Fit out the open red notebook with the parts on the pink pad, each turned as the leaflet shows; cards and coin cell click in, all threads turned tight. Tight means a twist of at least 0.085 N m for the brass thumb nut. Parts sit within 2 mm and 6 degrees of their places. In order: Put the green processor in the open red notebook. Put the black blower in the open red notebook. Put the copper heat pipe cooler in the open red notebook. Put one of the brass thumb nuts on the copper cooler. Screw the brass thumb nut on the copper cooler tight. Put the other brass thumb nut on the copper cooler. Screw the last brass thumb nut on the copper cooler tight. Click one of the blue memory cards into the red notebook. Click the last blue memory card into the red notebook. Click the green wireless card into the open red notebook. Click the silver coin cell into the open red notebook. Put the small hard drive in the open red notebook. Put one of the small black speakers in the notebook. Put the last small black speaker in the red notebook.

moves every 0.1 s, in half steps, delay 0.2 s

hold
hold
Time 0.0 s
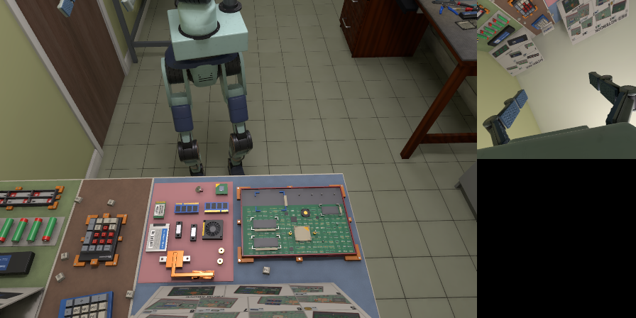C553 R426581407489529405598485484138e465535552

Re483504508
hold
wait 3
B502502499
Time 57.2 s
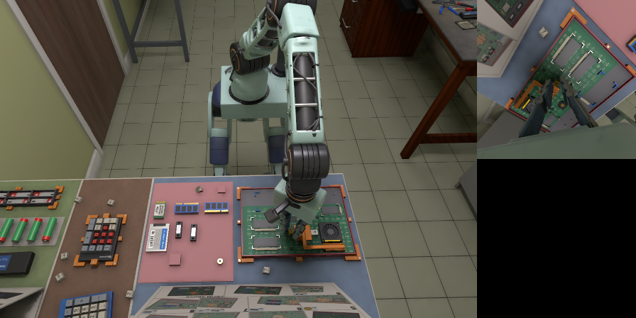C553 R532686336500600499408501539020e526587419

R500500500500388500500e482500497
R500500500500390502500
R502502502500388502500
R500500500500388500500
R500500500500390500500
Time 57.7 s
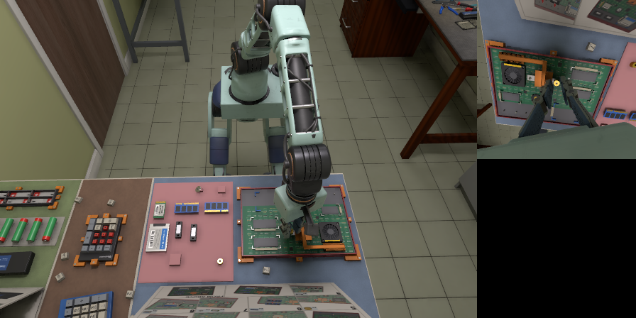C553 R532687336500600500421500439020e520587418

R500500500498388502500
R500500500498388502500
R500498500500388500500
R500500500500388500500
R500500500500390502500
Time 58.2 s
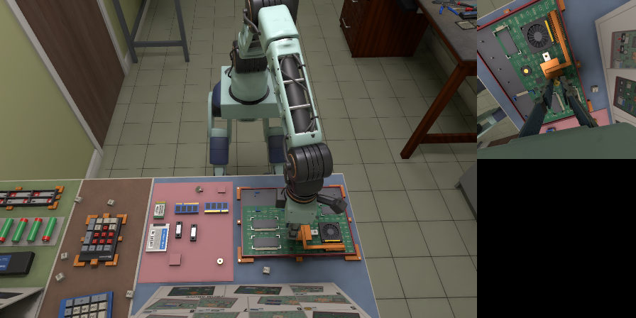C553 R532687336500600500515500401020e513587417

R500500500500388502500
R500502500500388500500
R500502500500388500500
R500500500500414500500
R500500500500458500500
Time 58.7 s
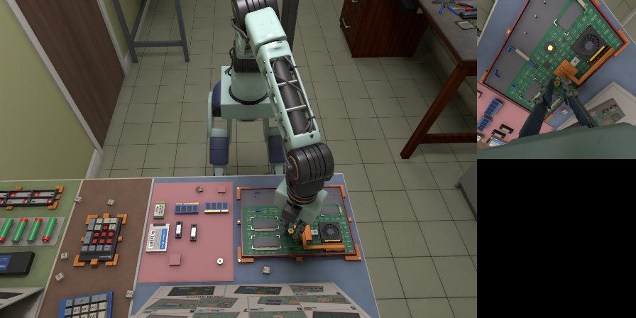C553 R531687336499600500593501463020e507588415

R500500500500490500487
hold
hold
hold
hold
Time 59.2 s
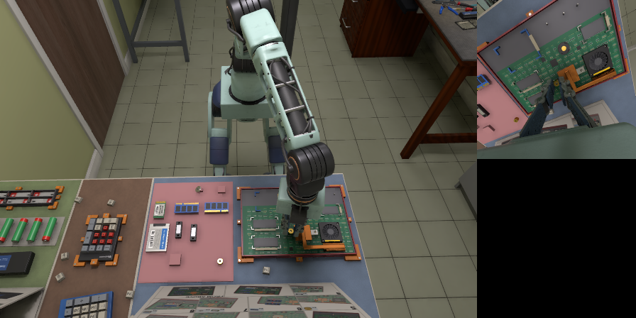C553 R532687336499600500598501481013e505588415

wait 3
R500500500500544500500
R500500500500586500500
R500498500500602500500
R500498500500604500500
R500498500500604498500e528496507
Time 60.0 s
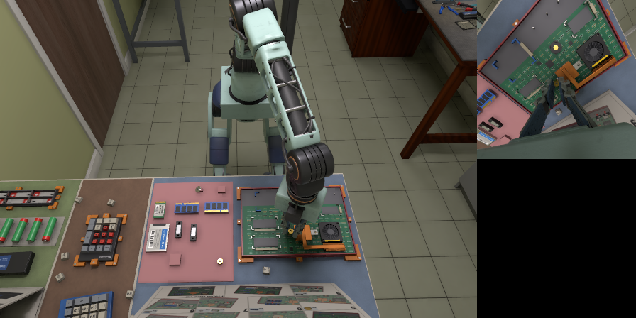C553 R532687336499600500582501443013e509588416

R500498500500602498500
R500498500500604500500
R500498500500602500500
R500498500500604500500
R500498500502604500500
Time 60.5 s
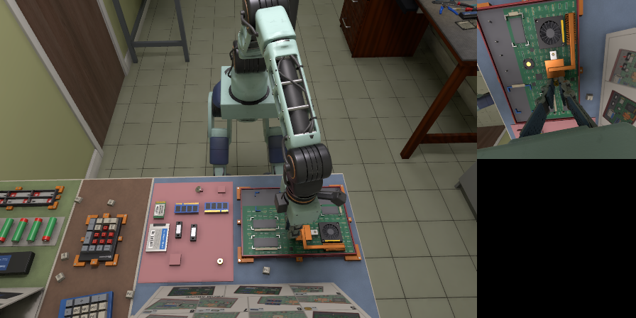C553 R532687336500600500498500400013e515587417

R500498500502604498500
R500498500500604498500
R500498500500602500500
R500498500500604500500
R500498502500604500500
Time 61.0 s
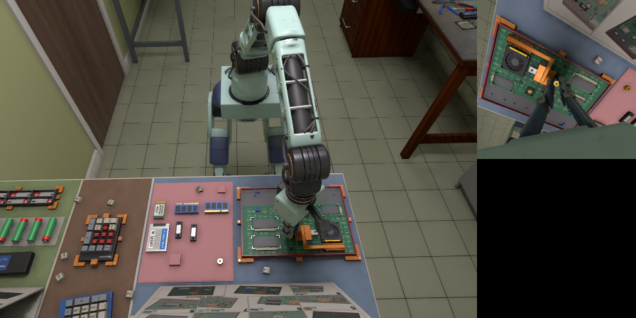C553 R532687336501600500416501446013e521587418

R500498502500604498500
R500500502502604498500
R500500502502602498500
R500500502502604500500e532506503
R500500502500604500500
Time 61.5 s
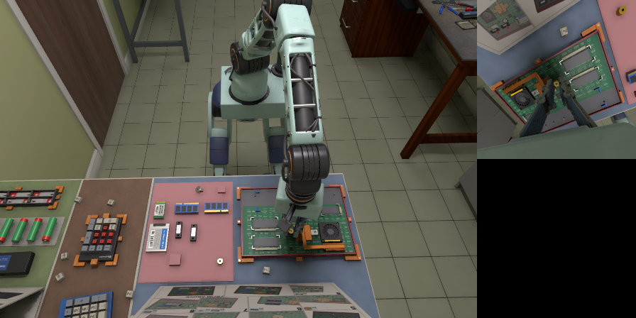C553 R531687336501600499408501540012e527587419

R502500502500604500500
R502500500500604498500
R502500500500604498500
R502500500500602498500
R502500500500602498500
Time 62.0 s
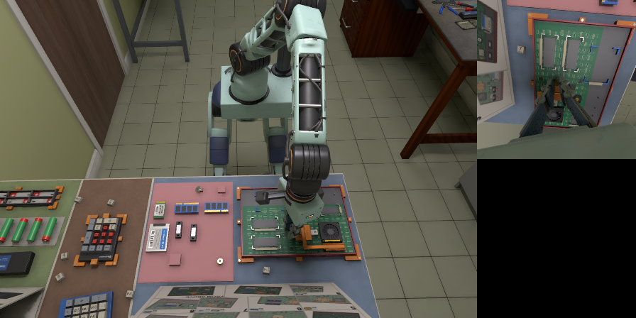C553 R531687336500600499483501599012e534589420

R502500500500604498500
R502500498502604500500
R502500498502598500500
R500500498500560500500
R500500498498522500500
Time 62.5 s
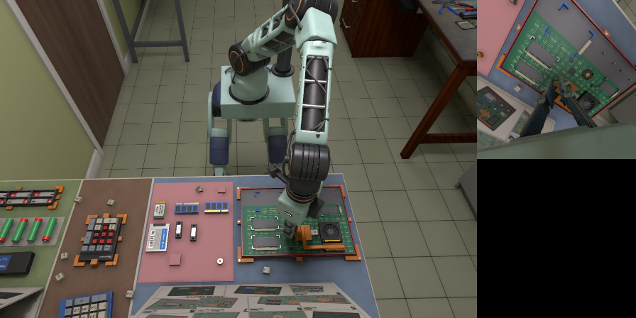C553 R531687336499600500571500570012e541593420

hold
hold
R500500498498498500510
R500500498500498500508
R500500500500498500500
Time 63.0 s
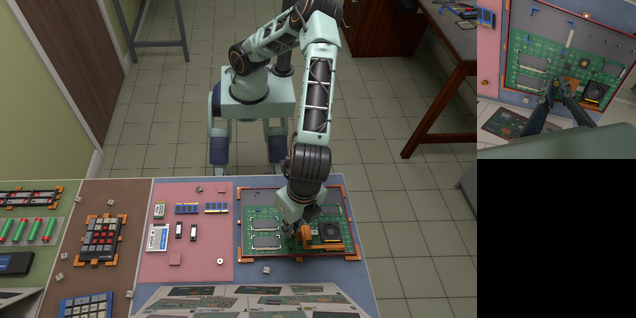C553 R532687336499600500583501555013e542593420

hold
R498500500500492500500e504502500
R498500500500452500500
R500500500500410500500
R498500500498394502500
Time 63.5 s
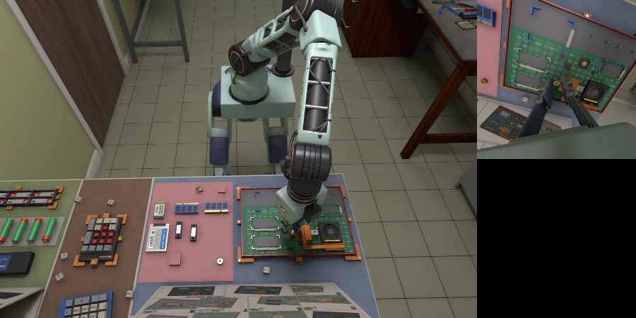C553 R532687336499600500579501562020e541592420

R500500500498390502500
R502500500500388500500
R500500500500388500500
R500500500500388502500
R500498500500388502500
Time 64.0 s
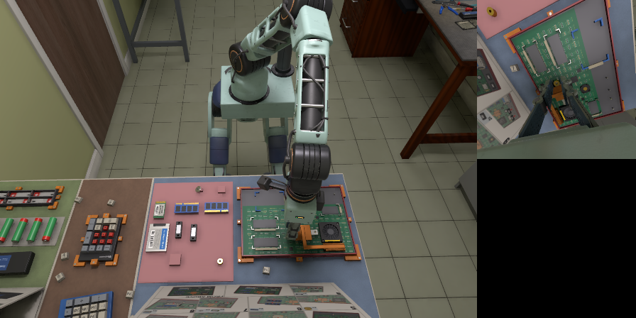C553 R532687336500600499489501599020e533589420

R500500500500388500500
R498500500500388500500
R500500500498390500500
R500500500498388502500
R500500502500388502500
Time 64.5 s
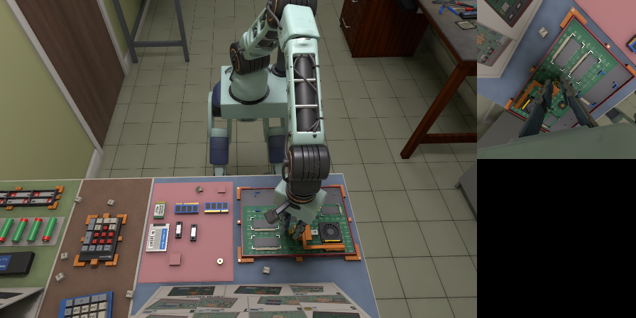C553 R532687336500600499408501539020e525587419

R500500500500388502500e482500495
R498500498500390500500
R500500500500390500500
R500500500500388502500
R500500500500386502500
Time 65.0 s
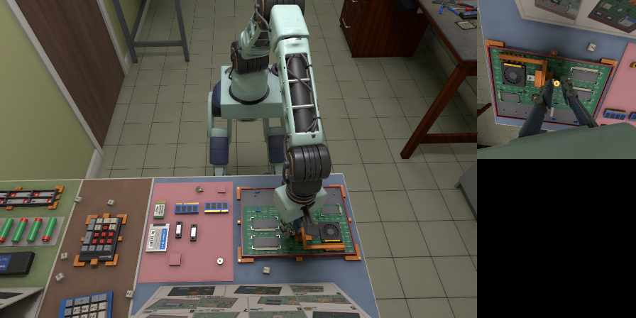C553 R532687336501600500420501440020e519587418

R500500500500390500500
R500500500500388500500
R500500502498388502500
R500500500498388502500
R500500500500388500500
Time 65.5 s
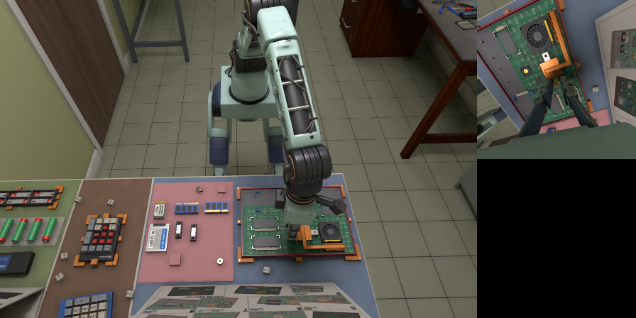C553 R532687336500600501514501401020e512587417

R500500500500388500500
R500500500500390502500
R500500500500396502500
R500500500500434500500e492502498
R500500500500478500486
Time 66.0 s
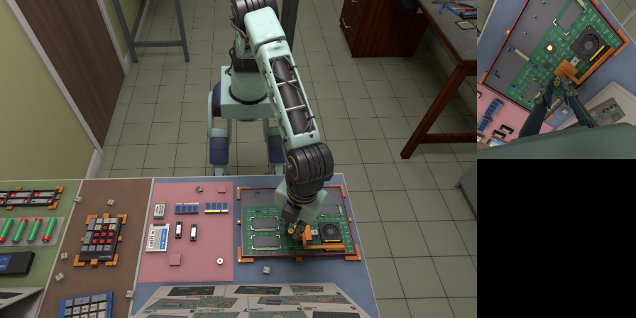C553 R532687336499600500593501463020e506588415

hold
hold
hold
hold
hold
